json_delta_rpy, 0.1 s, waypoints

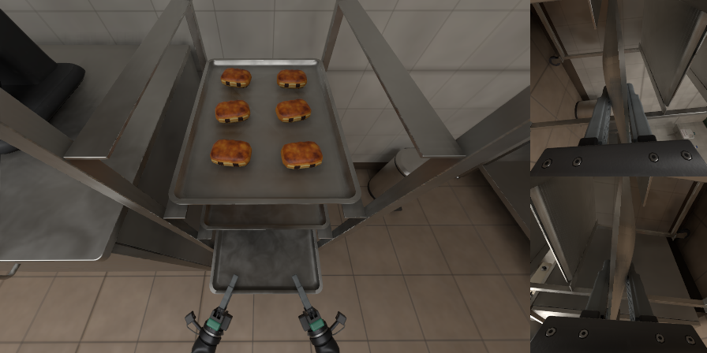R 272 -102 532, 91 40 2, 2 -2 -100, 20. L 273 102 529, 92 -40 3, -2 1 100, 20. Base. Head 0 60. Camera 267 0 1245, 50 0 -87, 0 -100 0

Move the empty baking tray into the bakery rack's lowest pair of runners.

{"right": {"position": {"x": -0.8, "y": -0.9, "z": 3.7}, "rotation": {"roll": 0.5, "pitch": -1.6, "yaw": 0.1}, "grip": 0.00}, "left": {"position": {"x": -1.1, "y": 0.5, "z": 2.5}, "rotation": {"roll": 0.2, "pitch": -1.5, "yaw": 0.0}, "grip": 0.00}, "base": {"forward": 58.7, "left": 0.1, "turn_left": -0.1}, "head": {"pan": 0.4, "tilt": 0.0}}
